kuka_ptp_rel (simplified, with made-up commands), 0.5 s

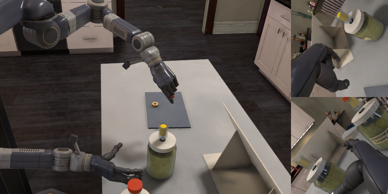R joints 33 -9 -62 83 53 20 29, 503 42 137, 64 77 -4, 77 -64 0, 96, tips 15 -26 115, 21 120 115, 4 121 116, -13 120 113, -28 114 95. L joints 72 91 -100 95 91 -36 -38, 550 322 228, 33 24 -91, -62 79 -2, 36, tips 15 -12 124, 15 -81 126, 7 -44 74, -10 -40 66, -21 -39 59. Torso joints 645. Base. Camera 766 -584 856, -27 78 -57, 94 34 2

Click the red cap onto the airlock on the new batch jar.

R: PTP_REL {A1 0.00, A2 0.05, A3 0.00, A4 -0.04, A5 0.02, A6 0.00, A7 0.05}
L: PTP_REL {A1 9.46, A2 -6.17, A3 -3.53, A4 -7.46, A5 0.87, A6 3.21, A7 -8.50}
L: GRIP(35.8)
